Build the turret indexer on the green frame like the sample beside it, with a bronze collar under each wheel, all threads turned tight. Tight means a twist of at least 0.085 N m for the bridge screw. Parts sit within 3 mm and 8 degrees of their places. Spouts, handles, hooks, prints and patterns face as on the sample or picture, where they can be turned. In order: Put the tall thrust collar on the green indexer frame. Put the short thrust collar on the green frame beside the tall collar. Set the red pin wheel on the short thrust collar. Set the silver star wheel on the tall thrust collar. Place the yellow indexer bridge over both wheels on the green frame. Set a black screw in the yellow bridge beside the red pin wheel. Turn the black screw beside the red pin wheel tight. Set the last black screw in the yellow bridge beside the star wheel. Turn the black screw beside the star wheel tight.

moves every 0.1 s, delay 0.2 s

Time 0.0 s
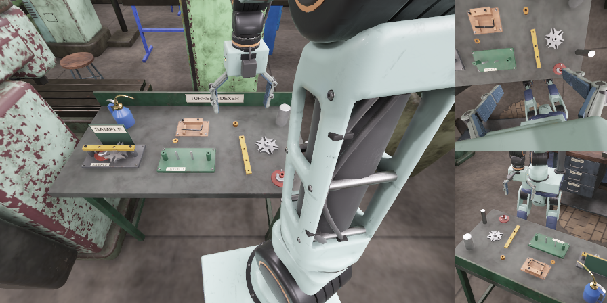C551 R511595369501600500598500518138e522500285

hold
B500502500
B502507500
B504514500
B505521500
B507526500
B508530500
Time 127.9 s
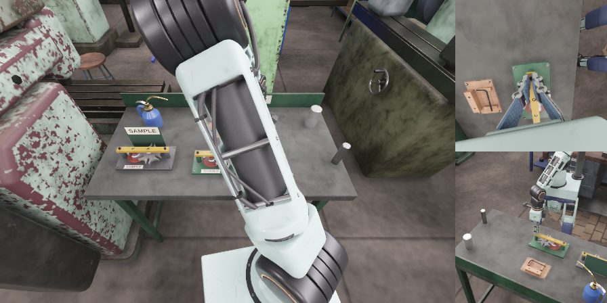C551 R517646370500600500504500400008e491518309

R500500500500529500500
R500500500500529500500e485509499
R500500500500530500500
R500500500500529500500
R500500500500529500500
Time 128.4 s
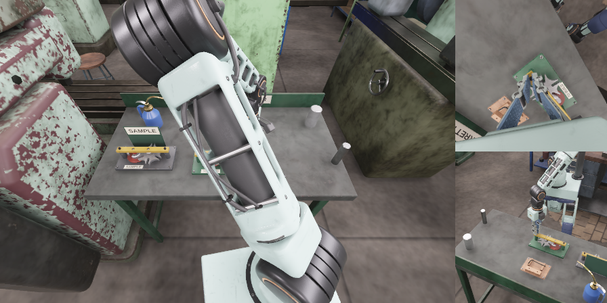C551 R516646370501600500451500413008e484522308

R500500500500529500500
R500500500500529500500
R500500500500529500500
R500500500500530500500
R500500500500530500500
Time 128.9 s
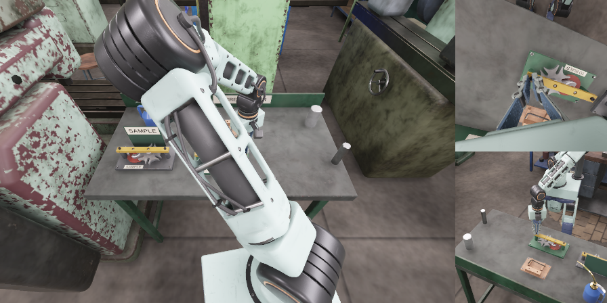C551 R516646370501600500412501452008e478526308

R500500500500529500500e488512501
R500500500500527500500
R500500500500517500500
hold
hold
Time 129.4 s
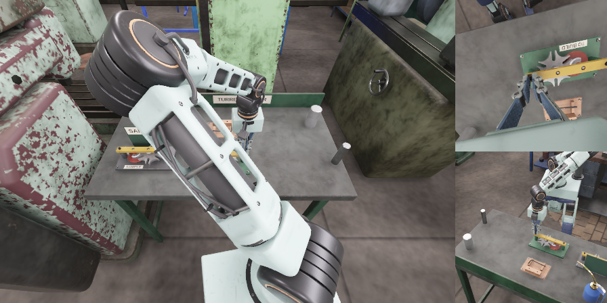C551 R517646370501600500400501502008e473531308

R500500500500492500510
R500500500500482500509
R500500500500468500500
R500501500500454500500
R500500500500448500500e518485501
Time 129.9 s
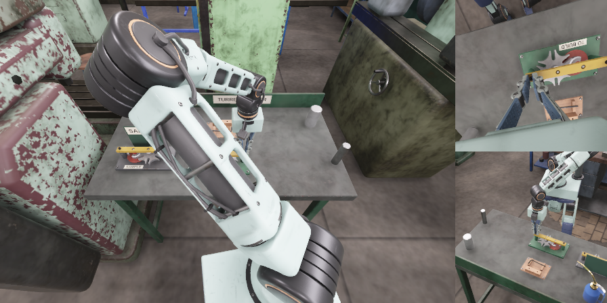C551 R516646370501600500401501486017e476529308

R501500500500448500500
R500500500500449500500
R500500500500448500500
R500500500500447500500
R500500500500447500500
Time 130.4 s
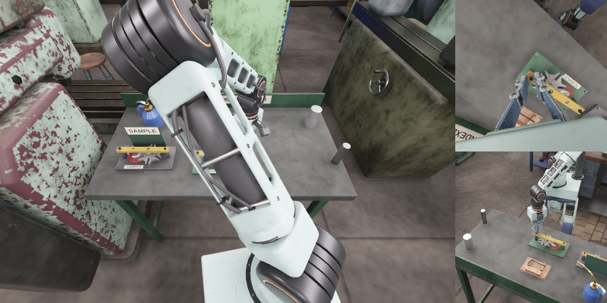C551 R516646370501600500454500411017e487521309

R500499500500448500500
R500499500500452500500e517492500
R500500500501470500500
R500500500500489500500
R500500500500498500500
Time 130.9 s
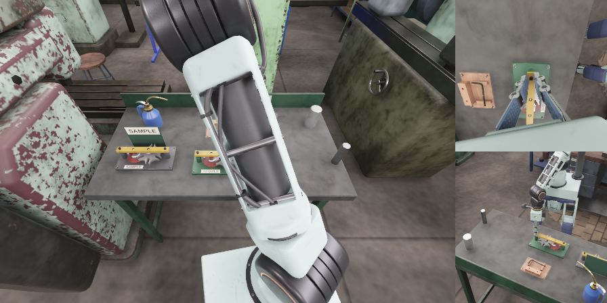C551 R516646370500600500543500410017e496516309

hold
hold
R500500500500501500483
hold
hold
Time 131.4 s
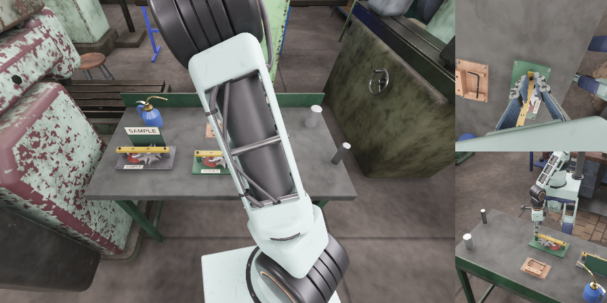C551 R516646370500600501547501412017e496516309

hold
hold
hold
hold
hold
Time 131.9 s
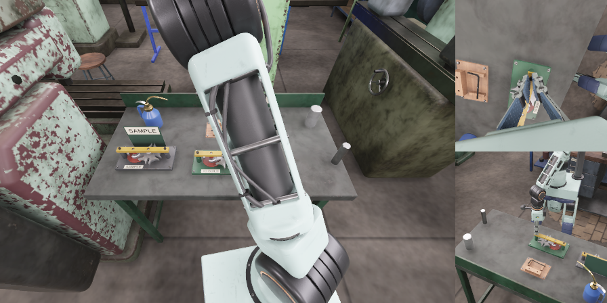C551 R516646370500600501546501411008e496516309

R500500500500507500500
R500500500500516500500
R500500500500523500500
R500500500500527500500
R500500500500529500500
